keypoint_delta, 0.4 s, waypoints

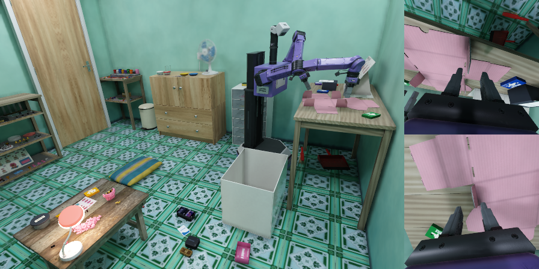R 944 439 1495, -8 100 3, 34 0 94, 42. L 822 444 1799, 46 87 -18, 35 1 94, 42. Base. Camera 950, -3 40 91, 100 7 0

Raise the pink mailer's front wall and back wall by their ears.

R501534502 L494531496503497502504498502 B500500500
